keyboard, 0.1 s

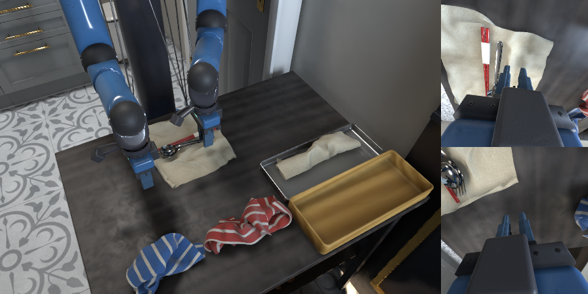R -200 726 514, 0 100 0, 46 0 -89, 21. L -47 737 666, 0 100 0, 46 1 -89, 20. Base. Camera 790, 0 76 65, 100 1 0

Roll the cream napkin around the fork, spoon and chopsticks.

R> d8 f2 w4 L> d12 s2
